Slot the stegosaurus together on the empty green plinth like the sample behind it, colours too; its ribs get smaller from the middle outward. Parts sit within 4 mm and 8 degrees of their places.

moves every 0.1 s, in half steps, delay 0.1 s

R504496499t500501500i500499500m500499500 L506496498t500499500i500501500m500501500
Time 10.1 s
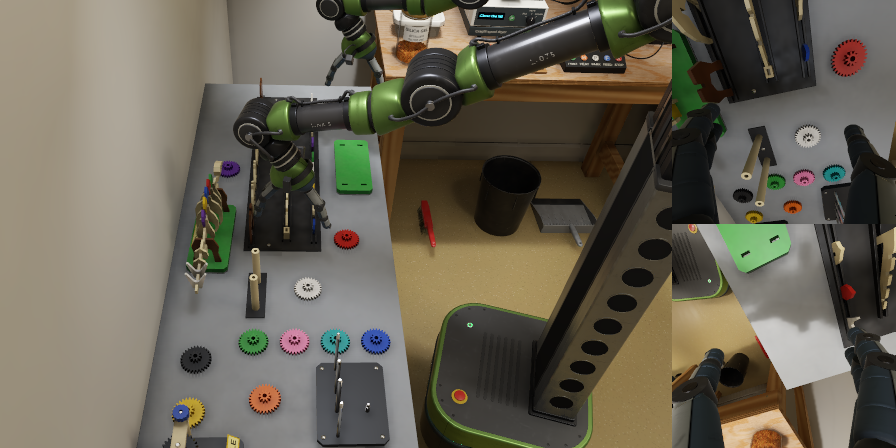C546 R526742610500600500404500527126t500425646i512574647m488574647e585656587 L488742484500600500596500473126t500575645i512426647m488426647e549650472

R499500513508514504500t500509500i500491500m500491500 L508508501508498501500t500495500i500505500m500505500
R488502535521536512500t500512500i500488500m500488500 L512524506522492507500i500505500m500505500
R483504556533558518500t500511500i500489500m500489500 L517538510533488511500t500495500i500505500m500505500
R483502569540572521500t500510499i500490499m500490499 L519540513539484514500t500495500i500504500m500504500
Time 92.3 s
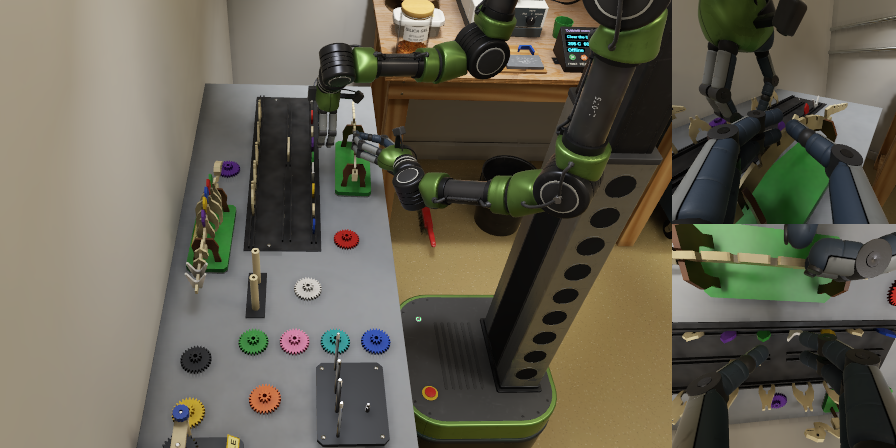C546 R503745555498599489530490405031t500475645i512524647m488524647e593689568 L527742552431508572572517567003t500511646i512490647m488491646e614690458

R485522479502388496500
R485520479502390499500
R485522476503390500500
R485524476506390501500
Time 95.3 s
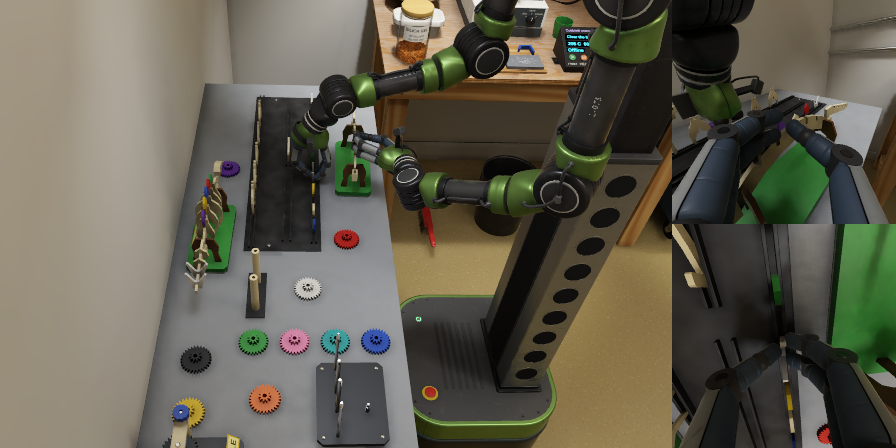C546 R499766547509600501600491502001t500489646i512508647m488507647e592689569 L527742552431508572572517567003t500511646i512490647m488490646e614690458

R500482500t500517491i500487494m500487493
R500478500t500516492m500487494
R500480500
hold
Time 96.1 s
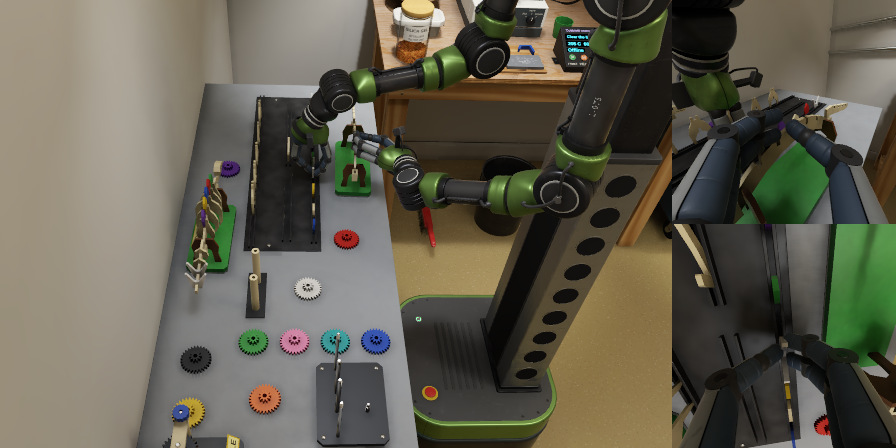C546 R499763547509600500600491503000t500491644i512508646m488507646e593689569 L527742552431508572572517567003t500511646i512490647m488490647e614689458

R504476509500508500500
R509452523500518500500 Lm500501500
R524436554500540500500
R539434583500562500500
R547434604500580500500
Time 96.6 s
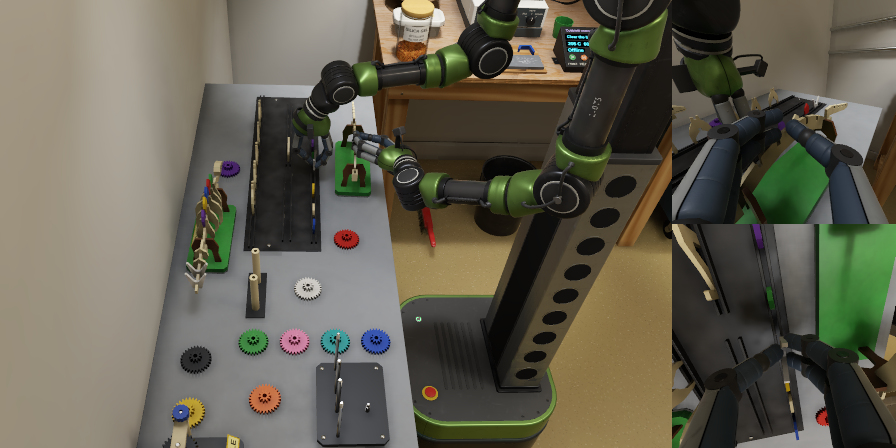C546 R501755552509600499599491489000t500491644i512508646m488507646e598689570 L527742552431508572572517567003t500511646i512490647m488491647e614689458

R552436615502588499500 Lm500500499
R555440618502590499500
R554444621502592499500
R555454623502594499500
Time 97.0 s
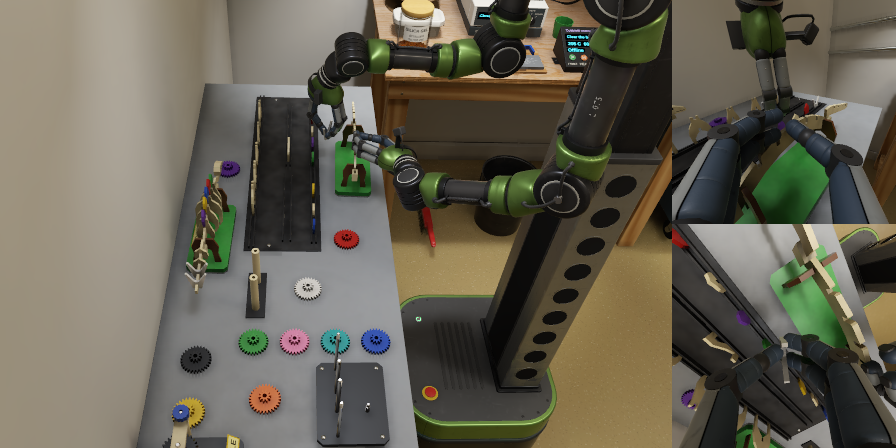C546 R510744573507600494578491438000t500491644i512508646m488507646e606690572 L527742552431508572572517567003t500511646i512490647m488490646e614690458

R557464624502596496500
R558474626502598496500
R557486621500596497500
R549506607500584497500
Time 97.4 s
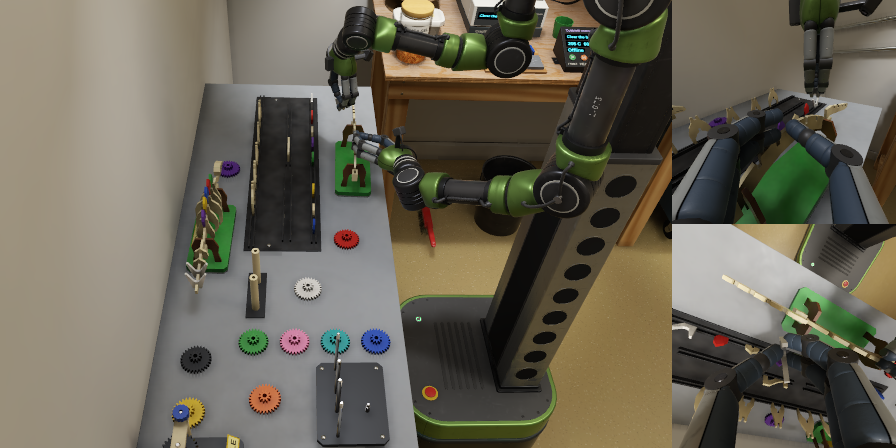C546 R518739591504599491540490409000t500491644i512508646m488507646e608690572 L527742552431508572572517567003t500511646i512490647m488490646e614690458

R542528586502568499500
R527546555502544499500
R514550530
R505538511 Lm500501500
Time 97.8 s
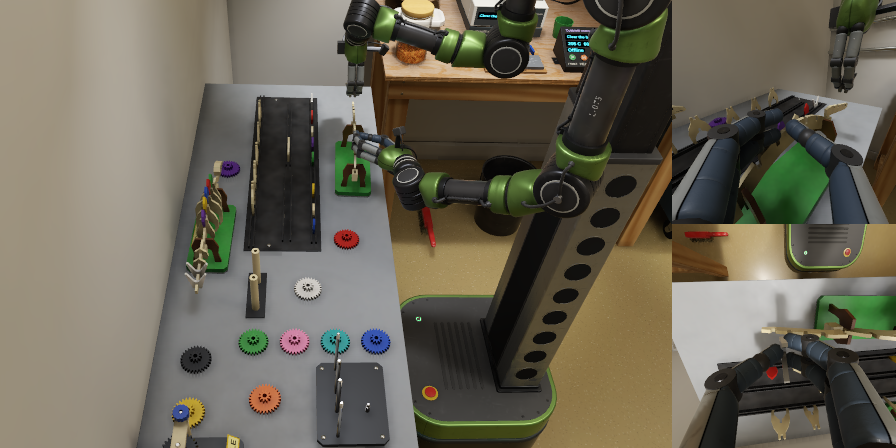C546 R524743605501599489505489401000t500491644i512508646m488507646e608690572 L527742552431508572572517567003t500511646i512490647m488490646e614690458

R501520502
hold
hold
hold
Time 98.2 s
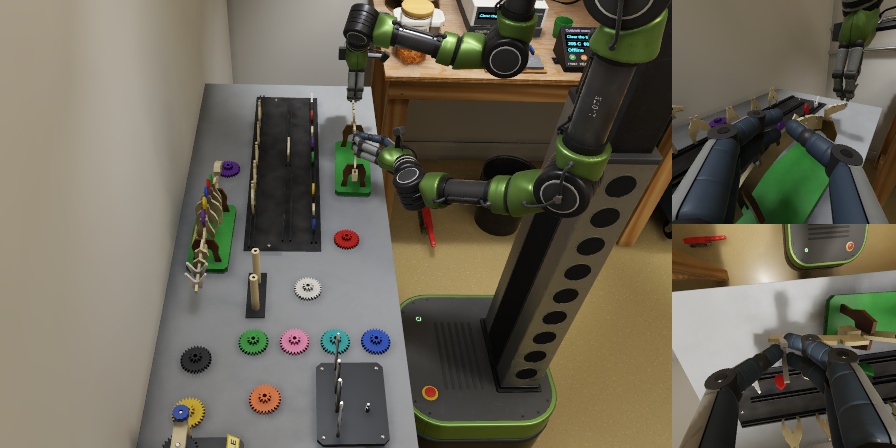C546 R525747605501599490503490401000t500491644i512508646m488507646e608690572 L527742552431508572572517567003t500511646i512490647m488490647e614690458

R502504499499500498500
R502508499496500498500
R500508500
R499508498t500514494i500487494m500486494
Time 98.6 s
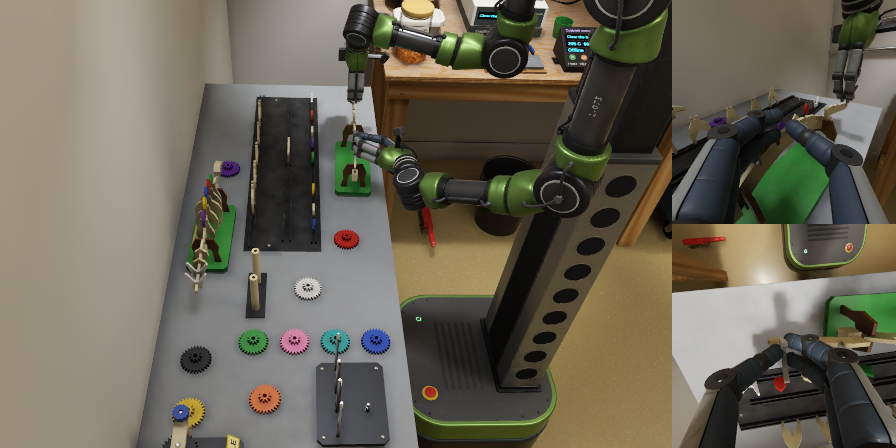C546 R525748605502599488503488401000t500491644i512508646m488507646e607690572 L527742552431508572572517567003t500511646i512490647m488490647e614690458

R499508498
R502508499 Lm500502500
R502508499
R502508499
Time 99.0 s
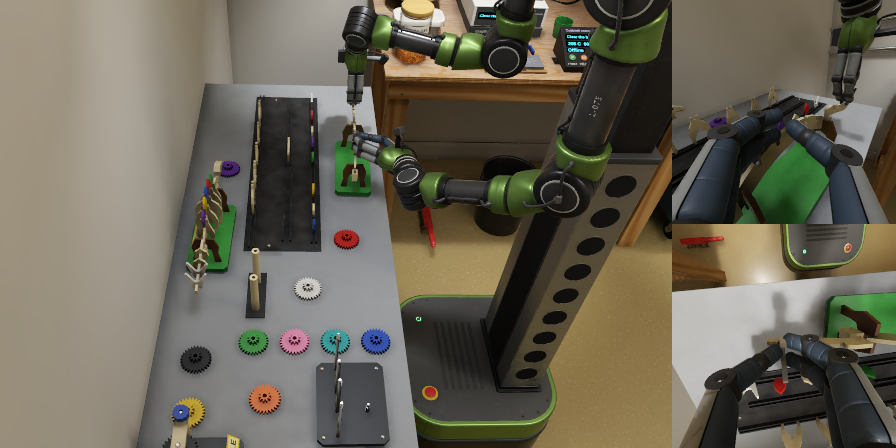C546 R525749605502599488503488401000t500490645i512507646m488506646e607690572 L527742552431508572572517567003t500511646i512490647m488490647e614689458

R502508499
R502510499
R502512499
R500512500
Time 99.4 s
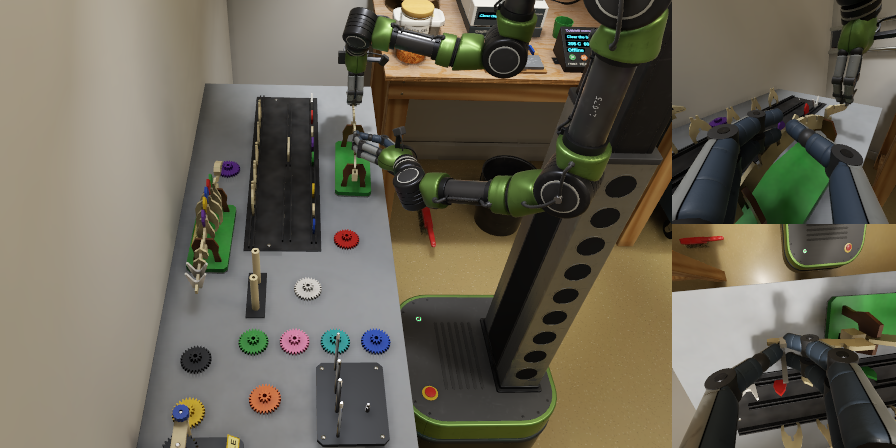C546 R525750605502599488503488401000t500490645i512507646m488506646e607690572 L527742552431508572572517567003t500511646i512490647m488491647e614689458

R500512500
R500510500
hold
R502506499 Lm500501499
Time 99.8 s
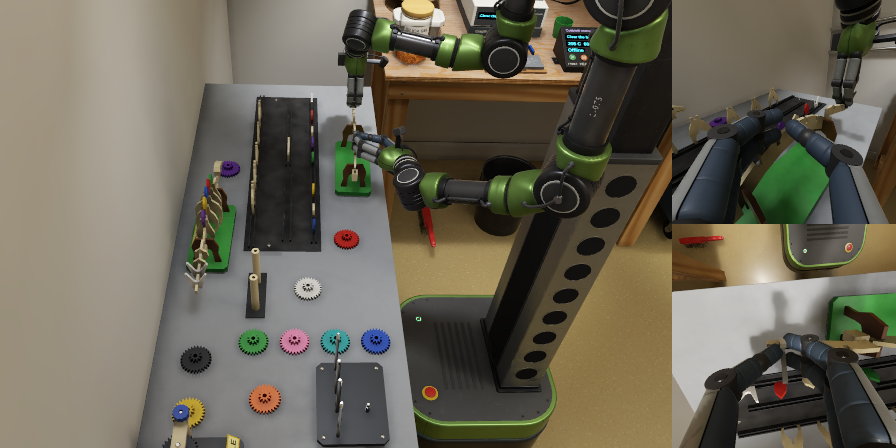C546 R525751605501599488503488401000t500490645i512507646m488506646e607690572 L527742552431508572572517567003t500511646i512490647m488490647e614689458

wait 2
R502502499t500508496i500494497m500493497
R500500500t500501500i500499500m500499500
Rt500498500i500501500m500501500
R500498500t500497500i500503500m500503500
R500492500m500503500
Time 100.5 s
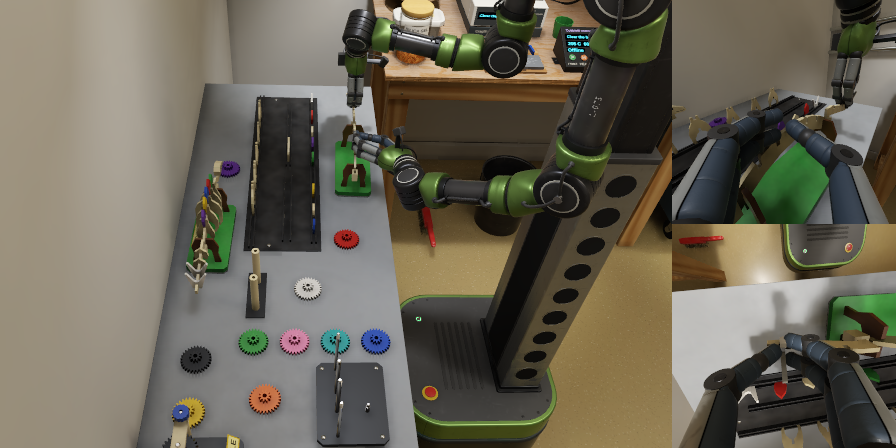C546 R525751605502599488503488401003t500488645i512509646m488508647e607690572 L527742552431508572572517567003t500511646i512490647m488490646e614690458

R500484500t500498500i500502500
R499478498t500499500i500502500m500504500
R500478497i500502500
R501482487500506500500
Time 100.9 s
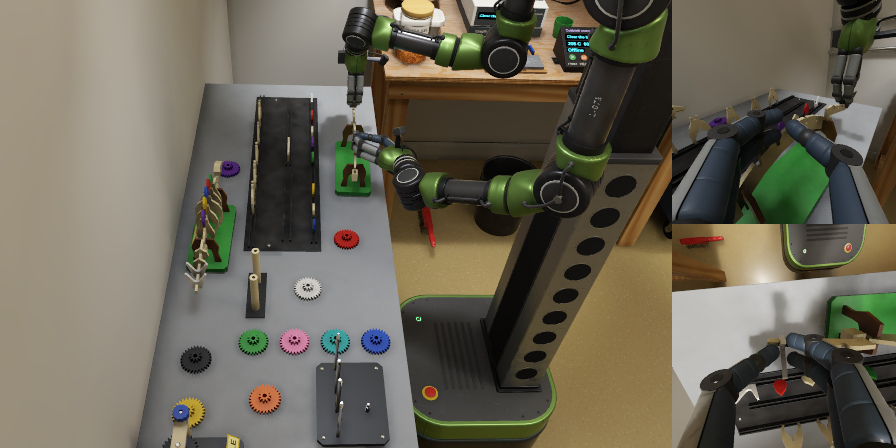C546 R525749605502599488503488401007t500486645i512511646m488511647e607690572 L527742552431508572572517567003t500511646i512490647m488490646e614690458

R500486480500510500500
R500490480
hold
hold
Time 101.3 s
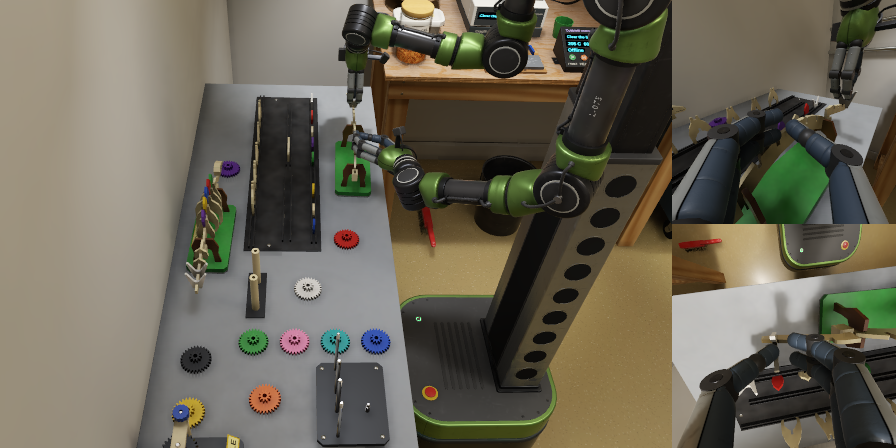C546 R525746602501599488499488401009t500486645i512512646m488513647e608690572 L527742552431508572572517567003t500511646i512490647m488490646e614690458

Lm500501500
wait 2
R500504497
R499506496502502499500
R499508496
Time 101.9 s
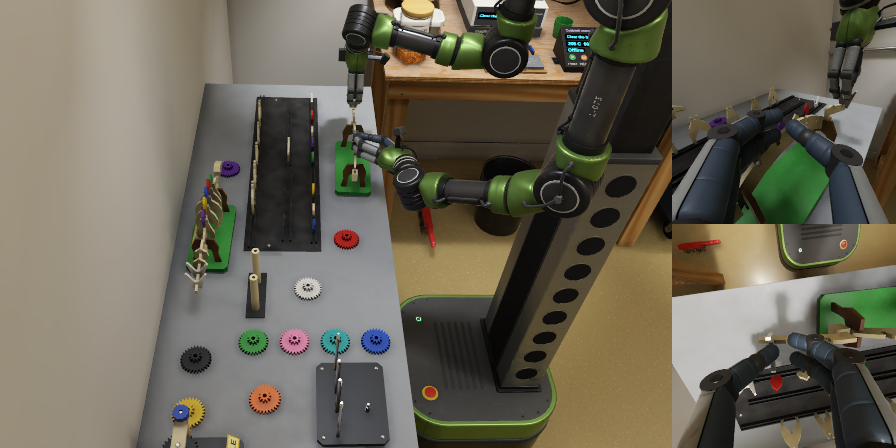C546 R525747602501599488498488401009t500486645i512512646m488513647e608690572 L527742552431508572572517567003t500511646i512490647m488490647e614690458

R499508498
R500508500
R502510499t500499501
R502514499
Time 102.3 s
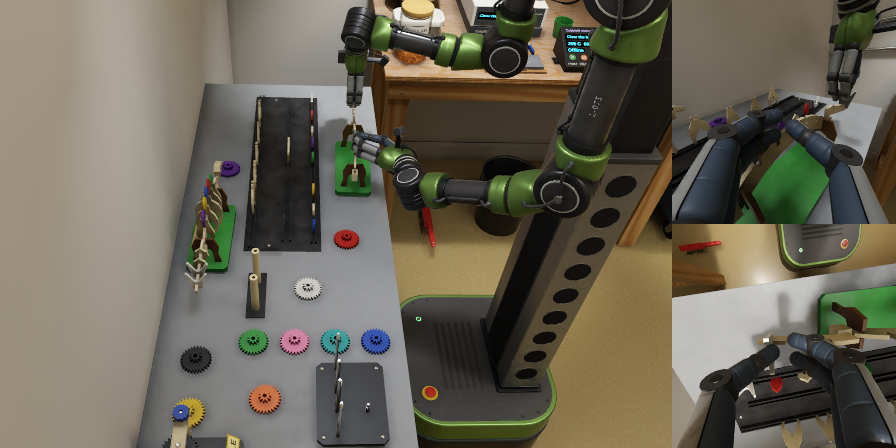C546 R524748602501599489498489401008t500487644i512512646m488513647e607690572 L527742552431508572572517567003t500511646i512490647m488490647e614689458

R502516499 Lm500502500
R502516499
R502516499t500497502
Rt500496502
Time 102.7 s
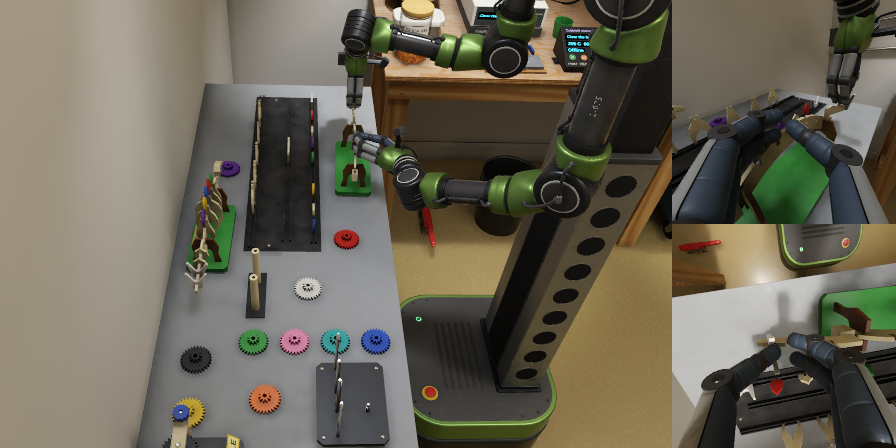C546 R524749602501599489498489401007t500488644i512512646m488513647e607690572 L527742552431508572572517567003t500511646i512490647m488490647e614689458

Rt500495502
hold
Rt500494503
Lm500502499
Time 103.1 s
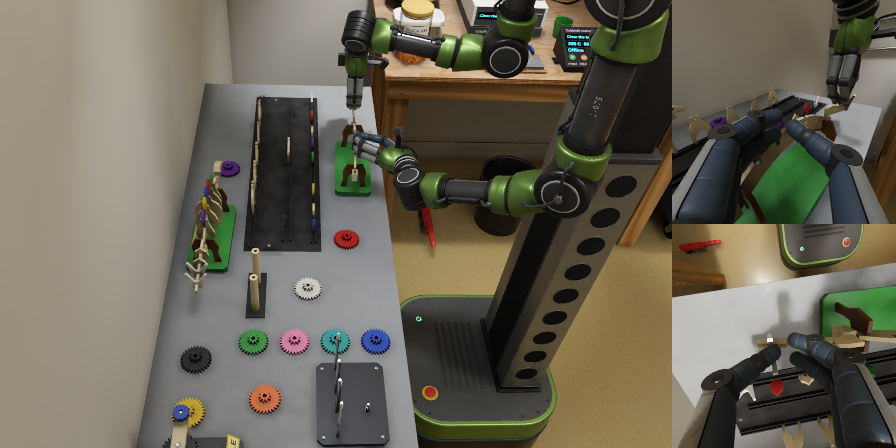C546 R524749602501599490498490401007t500488645i512512646m488513647e607690572 L527742552431508572572517567003t500511646i512490647m488490647e614689458

Rt500494503
R502508499t500493503
R500504497
R500498497
R500494497500500500500t500493502
R500488500t500494502 Lm500501499
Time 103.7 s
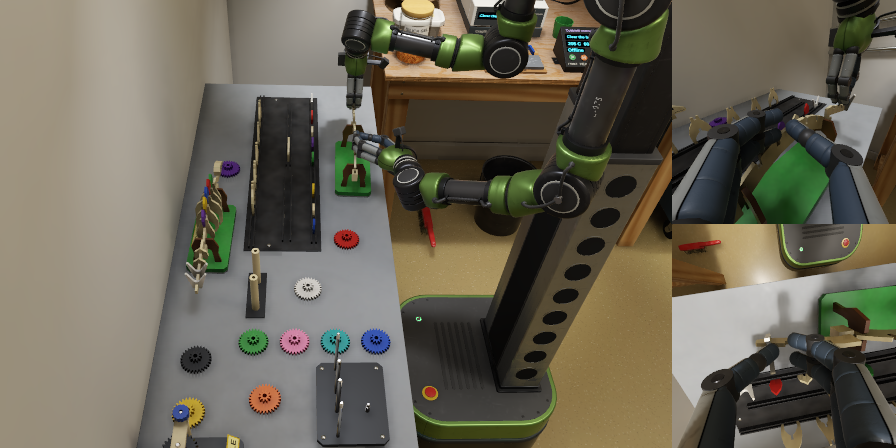C546 R524749601501599489498489401010t500485646i512512646m488513647e607690572 L527742552431508572572517567003t500511646i512490647m488491647e614690458

R500480500
R500478500
Rt500503499
Rt500505498
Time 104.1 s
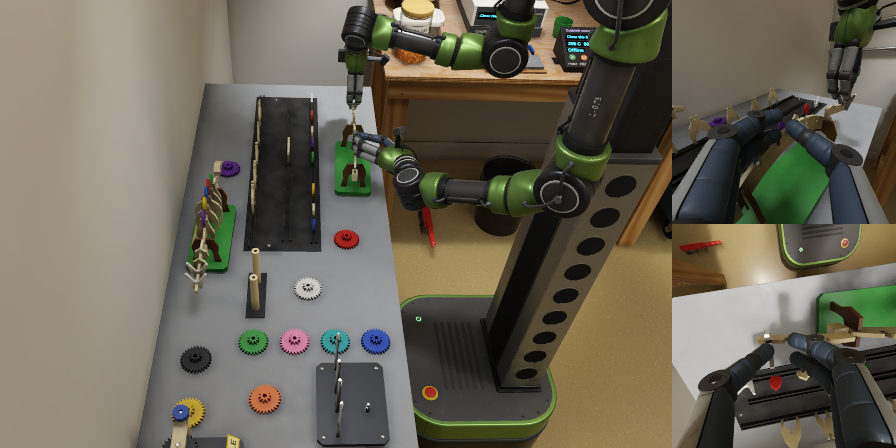C546 R524746601501599489498489401013t500482647i512512646m488513647e607690572 L527742552431508572572517567003t500511646i512490647m488491646e614690458

hold
hold
R497472502500508500500t500497499i500505500m500504500
R489452508500520500500t500490500i500512501m500511500
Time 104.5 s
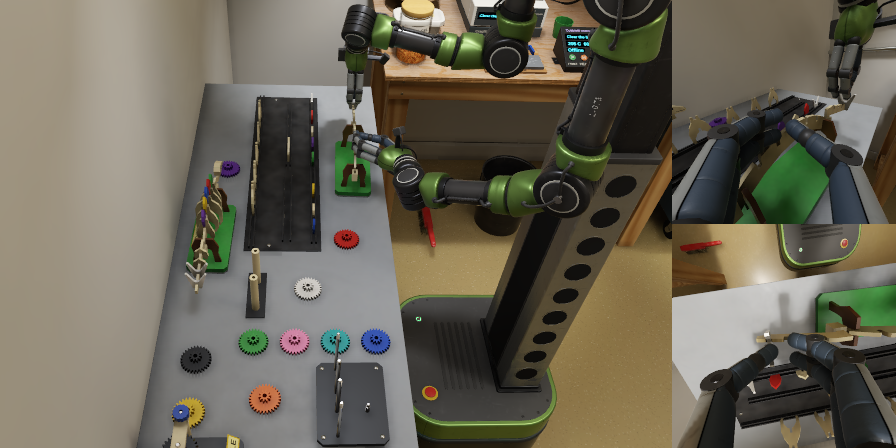C546 R524744602501599489496489401013t500484645i512514646m488514647e607690572 L527742552431508572572517567003t500511646i512490647m488491646e614690458

R469464525500550500500t500490500i500511500 Lm500501500
R449496539498580501500
R434524549497602502500i500503500
R428536554498612504500
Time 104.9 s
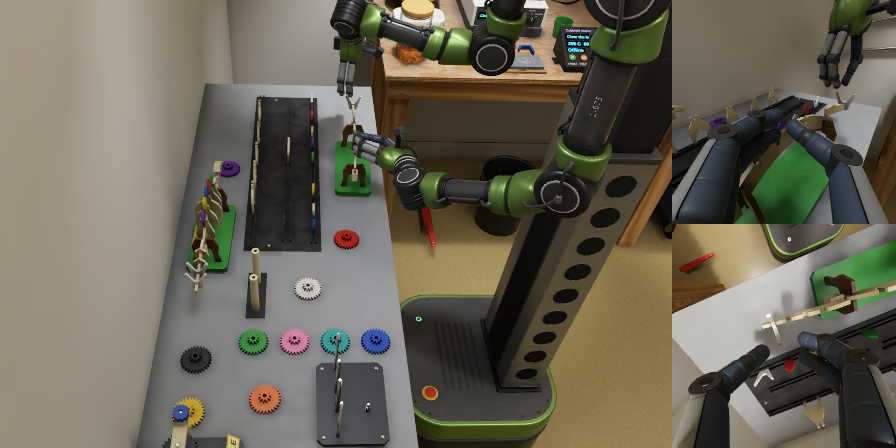C546 R517742607496599489461488409031t500475646i512523646m488523647e596689575 L527742552431508572572517567003t500511646i512490647m488490647e614690458

R428538554497614507500
R431538554499614508500
R432538553500612510500
R434540552500608510500
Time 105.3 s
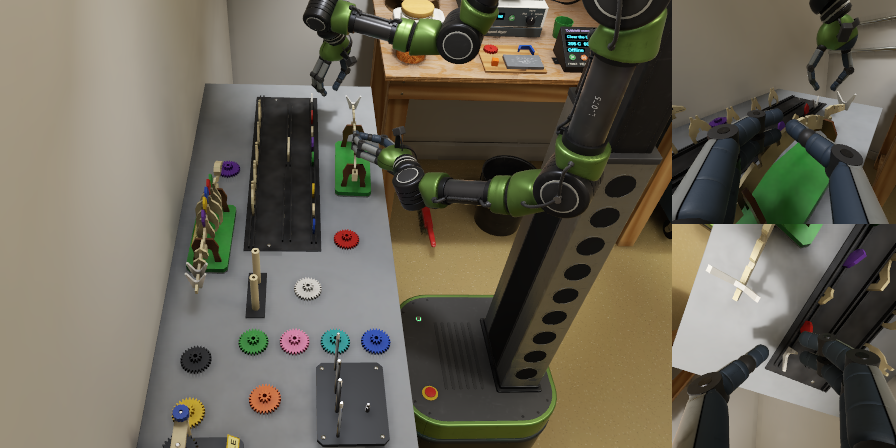C546 R505749615486599493414484452031t500475646i512524647m488524647e579685582 L527742552431508572572517567003t500511646i512490647m488490646e614689458

R444542542498592501500
R460542531498570494500
R478530518499542491500
R492516506
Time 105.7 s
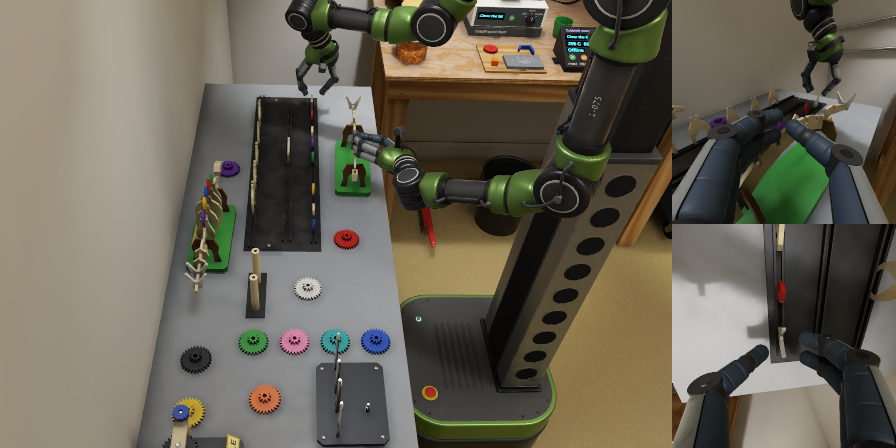C546 R497756622485599499401485494031t500475646i512524647m488524647e565679589 L527742552431508572572517567003t500511646i512490647m488490646e614689458

R498504501499508498500
R502500499500502500500 Lm500501500
hold
hold
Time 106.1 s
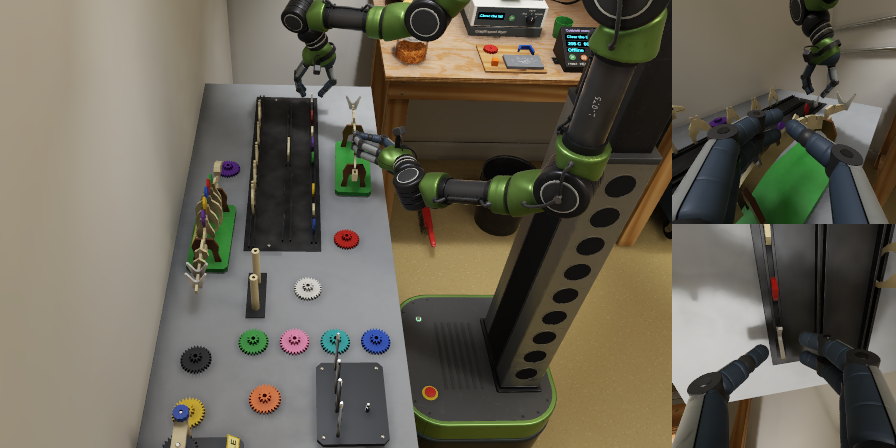C546 R497756622486599500401486497031t500475646i512524647m488524647e564678589 L527742552431508572572517567003t500511646i512490647m488490647e614689458

R500512497500500497500t500505500i500495500m500495500
R500524497
R500536497501500494500t500505500i500495500m500495500 Lm500502500
R502544499500500493500t500505500i500495500m500495500
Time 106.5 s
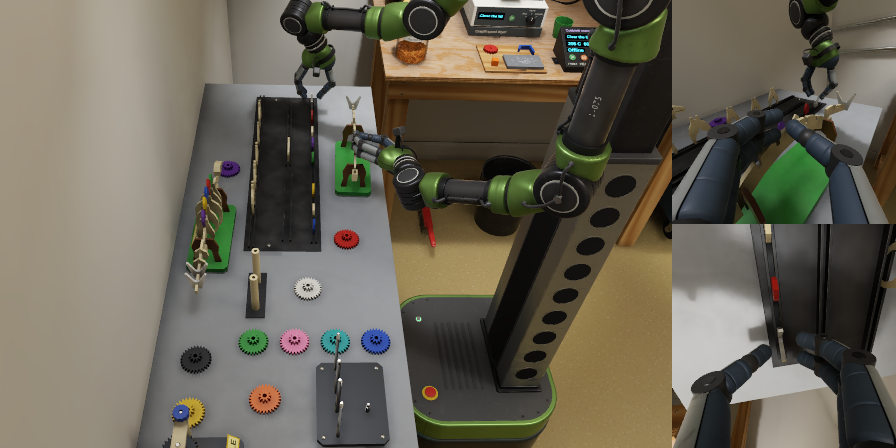C546 R497761622488599500401488497022t500480646i512519647m488519647e562677590 L527742552431508572572517567003t500511646i512490647m488490647e614689458

R500540500500500493500t500505500i500495500m500495500
R502532499t500505500i500495500m500495500
R500518497500500497500t500505500i500495500m500495500
Rt500505500i500495500m500495500
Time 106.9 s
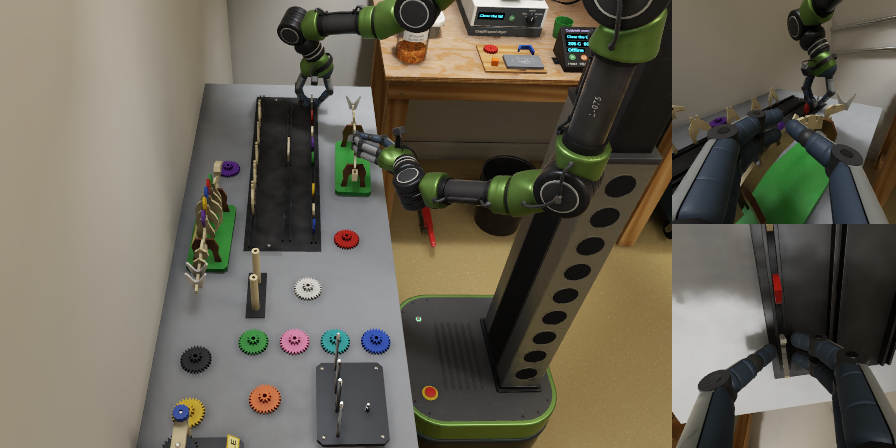C546 R497766622491600500400491497011t500485646i512514647m488514647e557674592 L527742552431508572572517567003t500511646i512490647m488491647e614689458

Rt500505500i500495500m500495500
R502500499t500505500i500495500m500495500
Rt500505500i500494500m500494500 Lm500502499
Rt500501500i500494500m500494500
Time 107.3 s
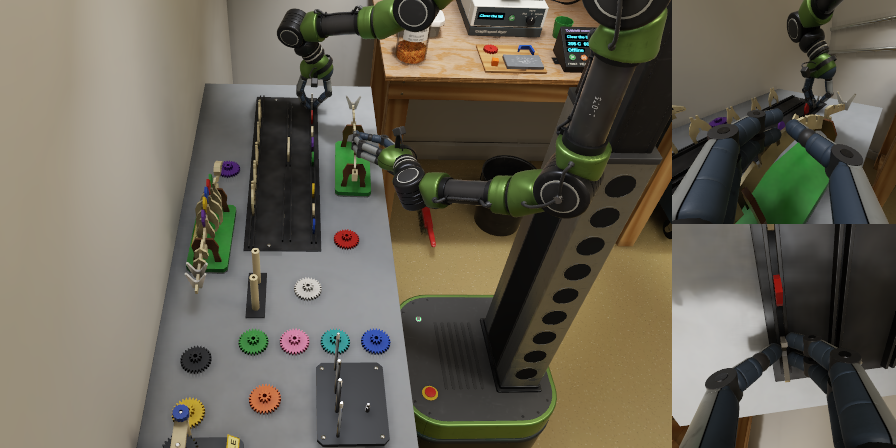C546 R497766622492600500400492497002t500490646i512509647m488509648e557674592 L527742552431508572572517567003t500511646i512490647m488490647e614689458

R500496500t500506497i500495498m500495498
R502492499t500513493i500491495m500491495
R502484499t500519490i500488493m500488493
R502476499t500517491
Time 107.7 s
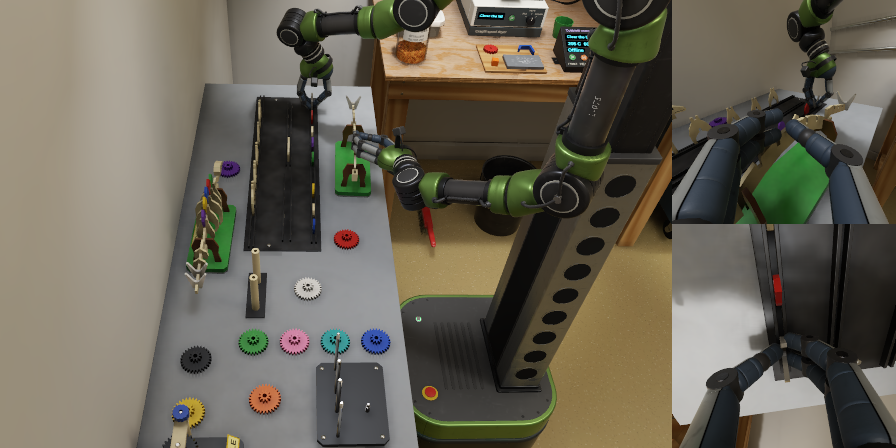C546 R497765622492600500400492497000t500492645i512508646m488508647e557674592 L527742552431508572572517567003t500511646i512490647m488491647e614689458

R502480499i500487494m500487494
R502488499
hold
hold
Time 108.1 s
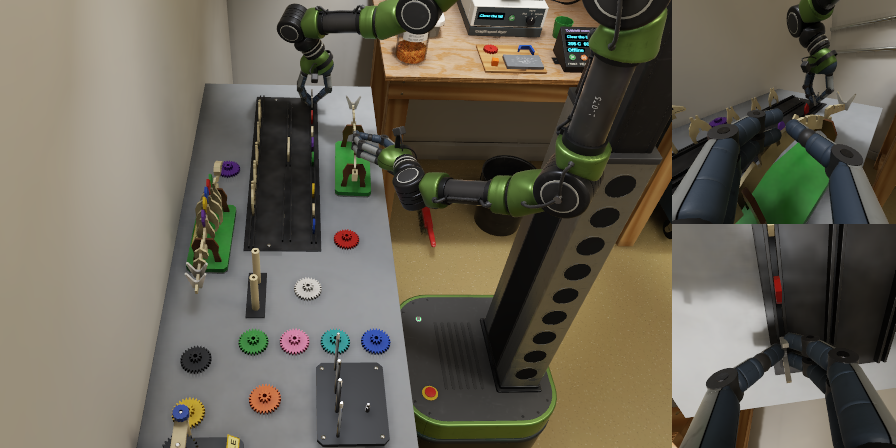C546 R497763622492600500400492497000t500492645i512508646m488508647e559675591 L527742552431508572572517567003t500511646i512490647m488491647e614689458

hold
R507474495501488504500
R516450488501474509500
R535432473503446510500 Lm500501499
R551424461503422510500
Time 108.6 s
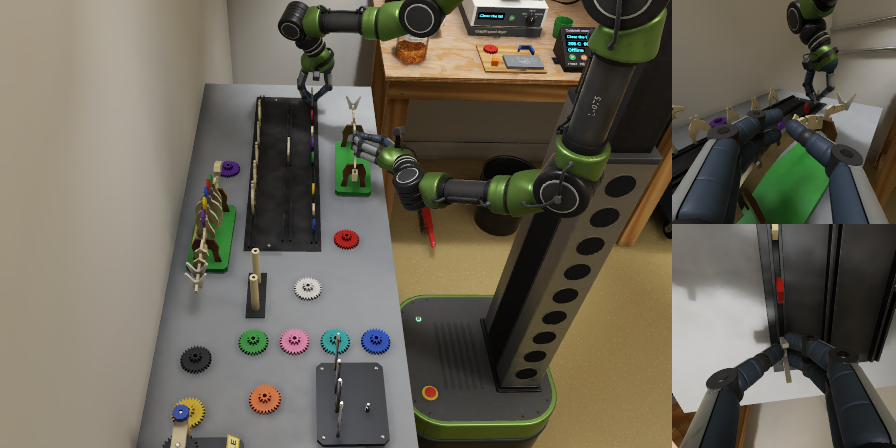C546 R498758621489599499401489489000t500492645i512508646m488508647e566680587 L527742552431508572572517567003t500511646i512490647m488491646e614689458

R564422452501404504500
R569418448499396498500
R570420447499394496500
R569424448499392496500 Lm500502500
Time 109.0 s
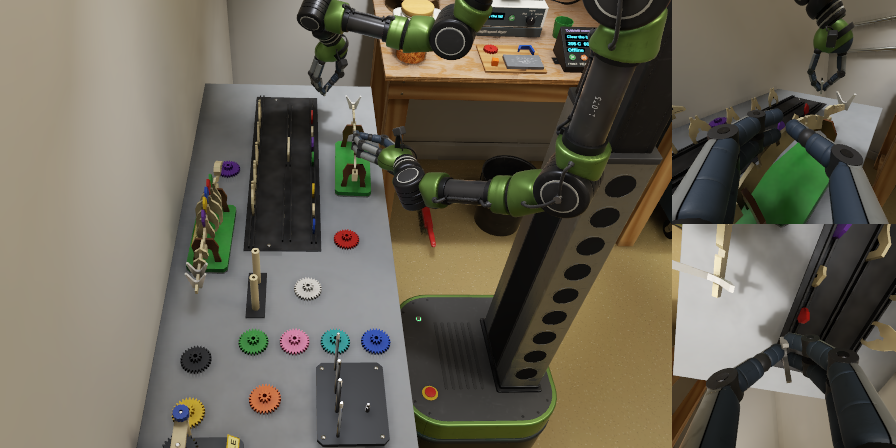C546 R507745613488599493421486441000t500492645i512508646m488508647e584687579 L527742552431508572572517567003t500511646i512490647m488490646e614690458

R570444447498392497500
R569466448499394498500
R564504452497404500500
R553532460497418500500
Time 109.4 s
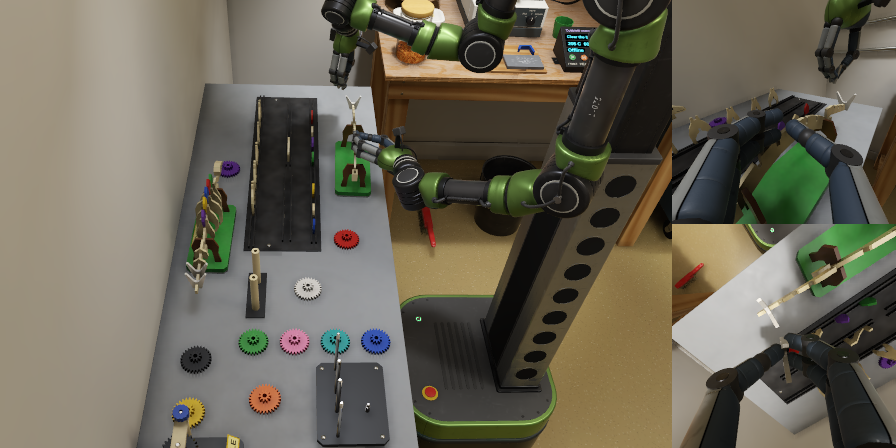C546 R520737604496599486475486404000t500492645i512508646m488508647e601690573 L527742552431508572572517567003t500511646i512490647m488490647e614690458

R535550473497446500500
R517552486500470500500
R507538495
hold
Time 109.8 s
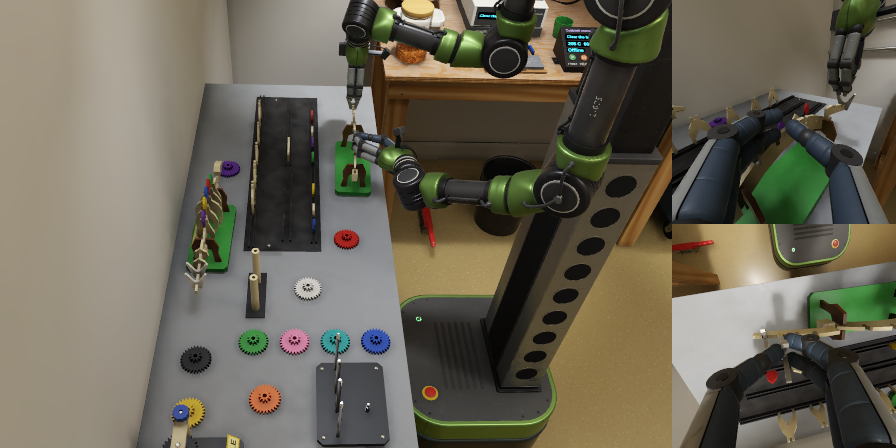C546 R524744600500599485499485401000t500492645i512508646m488508647e608690572 L527742552431508572572517567003t500511646i512490647m488490647e614690458

R502508499
Rt500515493m500486493
hold
hold
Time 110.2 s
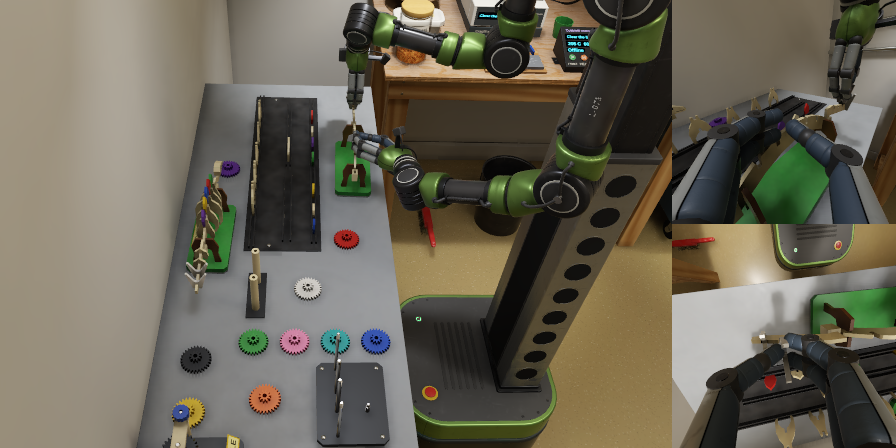C546 R525746600500599485500485401000t500492645i512508646m488508646e608690572 L527742552431508572572517567003t500511646i512490647m488490647e614690458

R500502500 Lm500502499
R499504498
R499506498
R499508498
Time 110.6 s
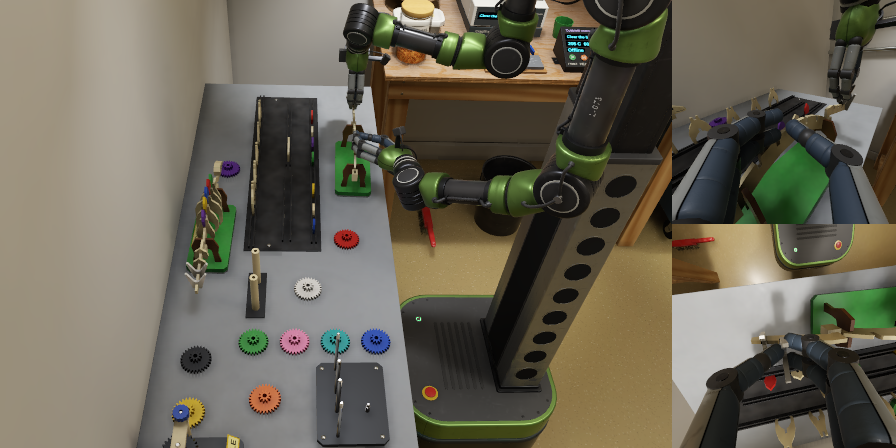C546 R525746600500599485500485401000t500492645i512508646m488508646e608690572 L527742552431508572572517567003t500511646i512490647m488490646e614690458

R502508499
R502508499
R502508499
R502508499 Lm500502500
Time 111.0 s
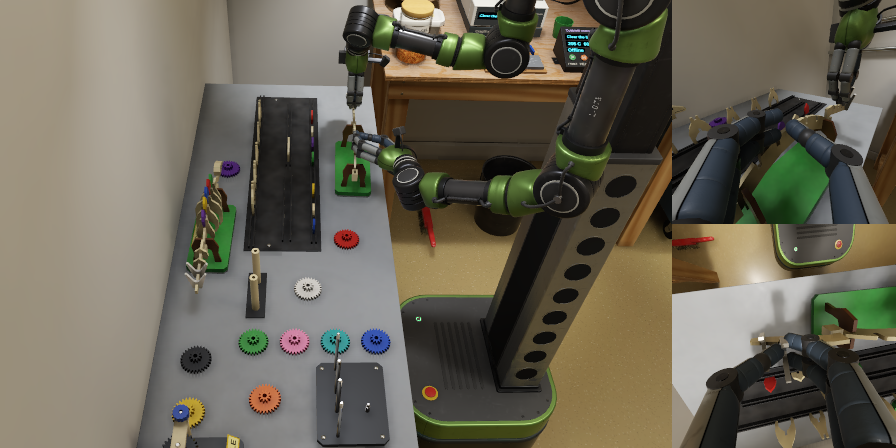C546 R524747600500599485500485401000t500492645i512508646m488508646e608690572 L527742552431508572572517567003t500511646i512490647m488490646e614689458

R502508499
R500510500
R500510500
R500510500
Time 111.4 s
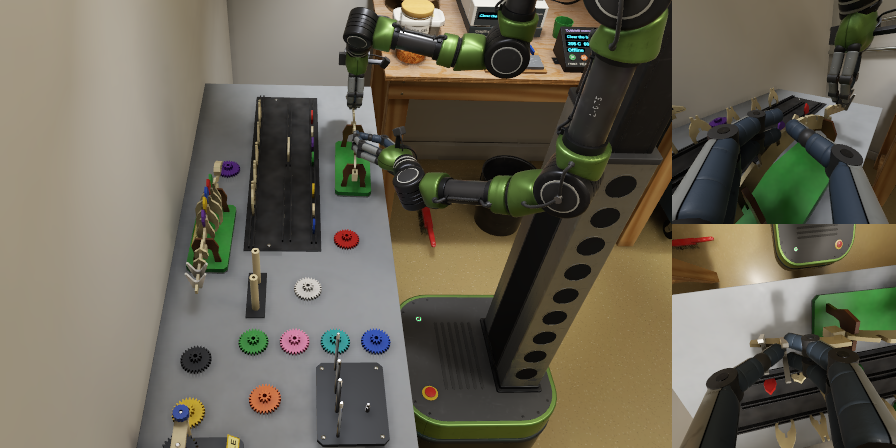C546 R525749600500599485500485401000t500492645i512508646m488508646e608690572 L527742552431508572572517567003t500511646i512490647m488490647e614689458

R500510500
R500510500
Lm500502499
hold
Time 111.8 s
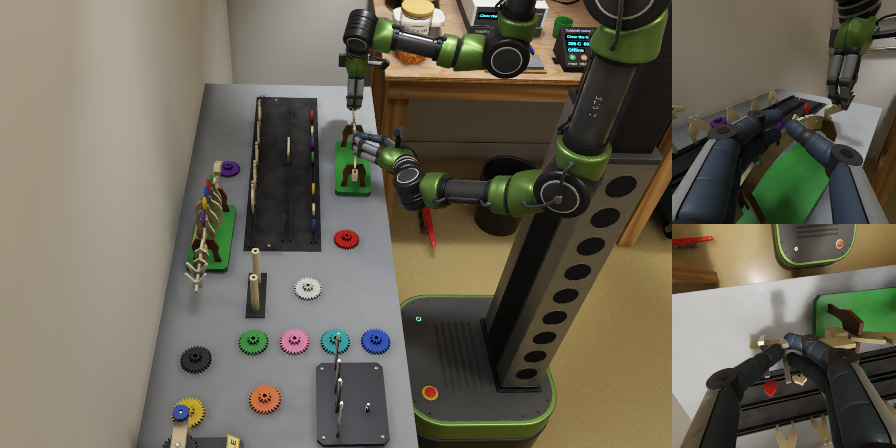C546 R525750600500599485500485401000t500492645i512508646m488508646e608690572 L527742552431508572572517567003t500511646i512490647m488490647e614689458

hold
R500502497t500508497i500493497m500493497
R500500497t500500501i500499500m500499500
R499498496t500498500i500501500m500501500
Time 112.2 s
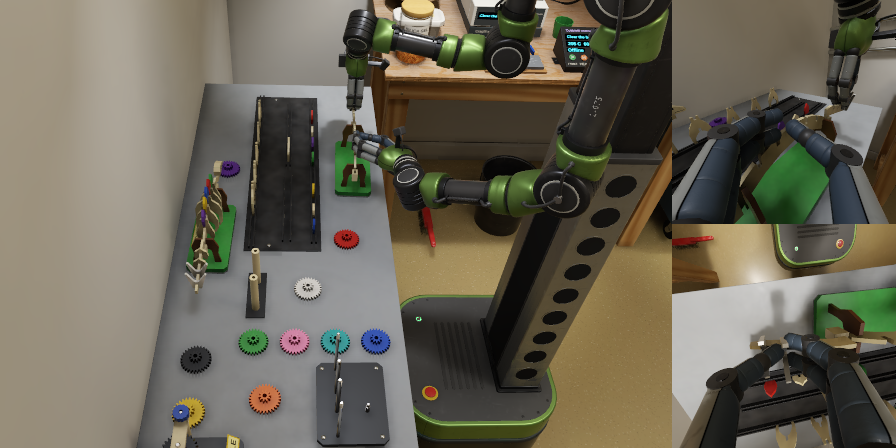C546 R524750600500599485500485401001t500491645i512509647m488509647e608690572 L527742552431508572572517567003t500511646i512490647m488491647e614690458

R499496496t500497500i500503500m500503500
R499492496
R499486496i500503500
R500480497 Lm500502499
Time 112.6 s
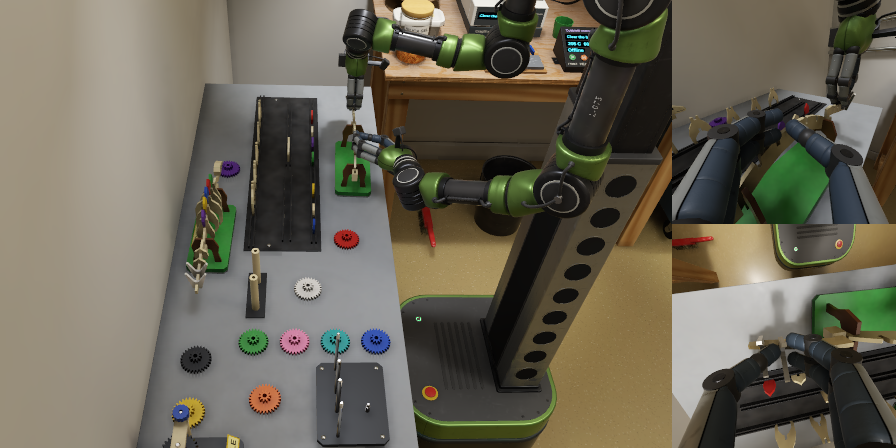C546 R524749600500599485500485401006t500488645i512511647m488511647e608690572 L527742552431508572572517567003t500511646i512490647m488491647e614690458

R500476497t500500499i500501500m500501500
R500480490502502499500
R499486481506502498500t500499500m500501500
R499492481
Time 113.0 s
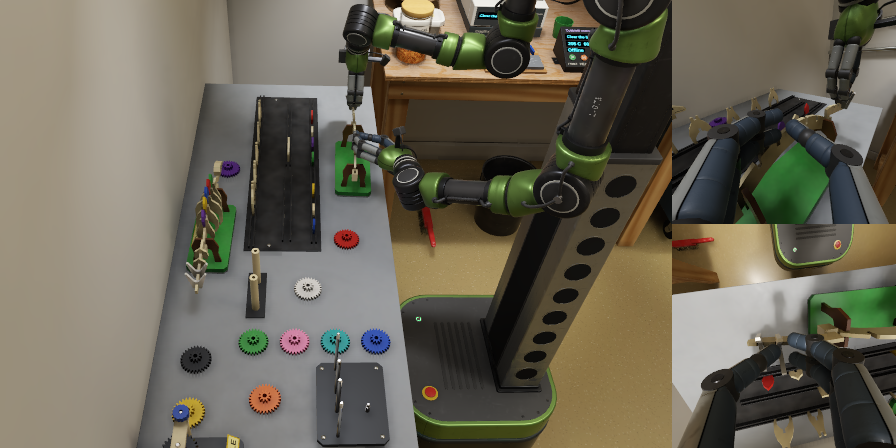C546 R524745598500599486499486401007t500488645i512512647m488512647e608690572 L527742552431508572572517567003t500511646i512490647m488491646e614690458

Rt500499501i500501500m500501500
Rt500499501
hold
hold
R499500498504498499500 Lm500502500
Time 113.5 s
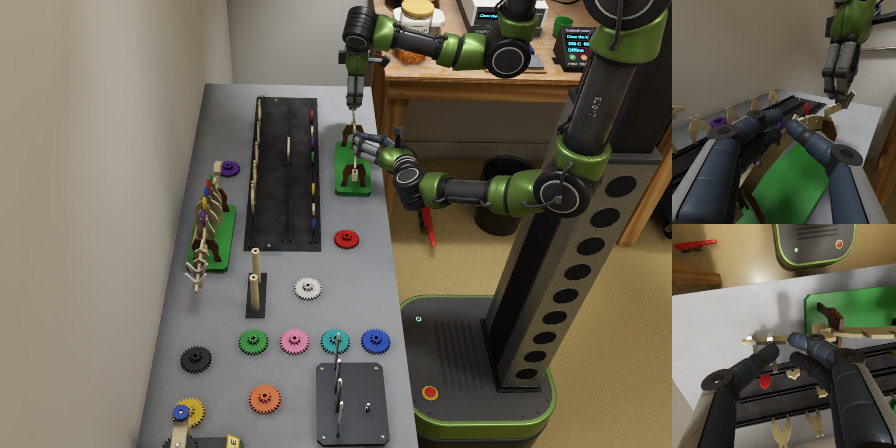C546 R524745597501599488499488401009t500486646i512513647m488513647e608690572 L527742552431508572572517567003t500511646i512490647m488491646e614690458

R499502496507498500500
R499504496507498500500
R500506497
R500508500
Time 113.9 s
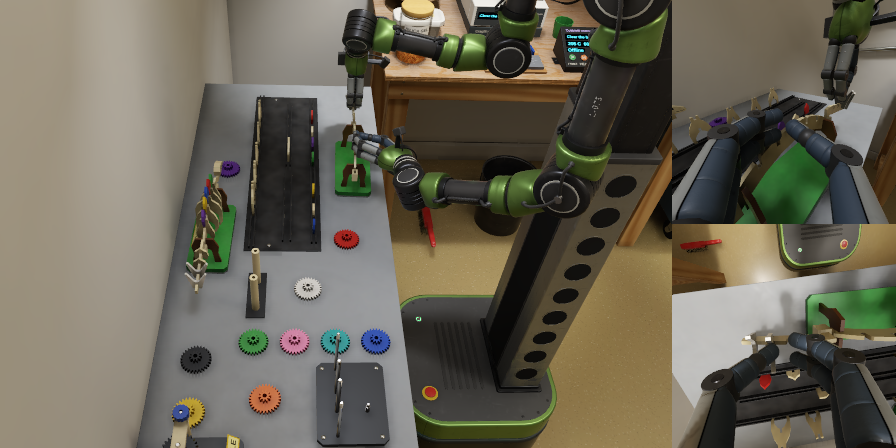C546 R524745596501600491500491400009t500486646i512513647m488513647e609690572 L527742552431508572572517567003t500511646i512490647m488491647e614690458

R500510500
R500510500 Lm500501499
R502510499t500499500
R502512499
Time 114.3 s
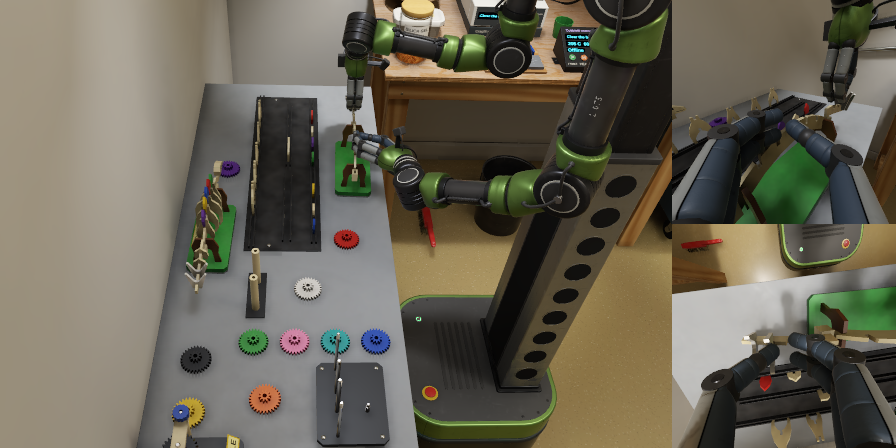C546 R524747596501600492500492400009t500487645i512513647m488513647e609690572 L527742552431508572572517567003t500511646i512490647m488490646e614689458

R503512500
hold
R502508499 Lm500502500
Rt500498501
hold
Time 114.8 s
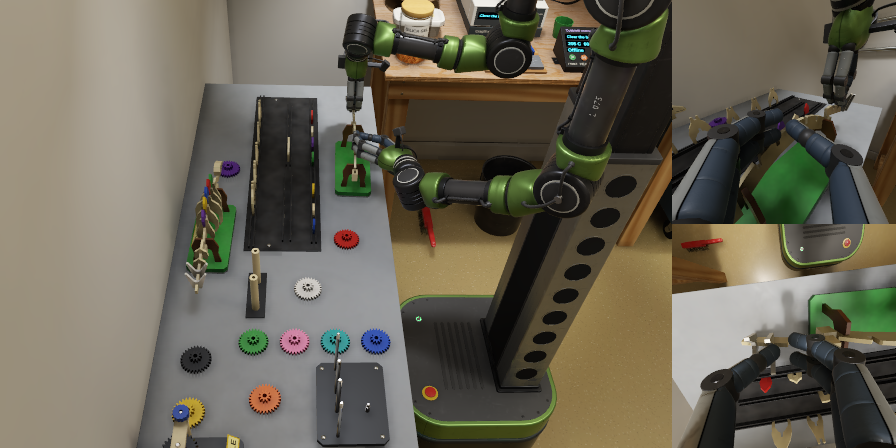C546 R524748597501600492500492400008t500487645i512513647m488513647e609690572 L527742552431508572572517567003t500511646i512490647m488490647e614689458

Rt500497501
hold
R500504497
R501500494t500497502 Lm500502499
R501496494t500497502
R499492496t500497502
R500486497t500498501
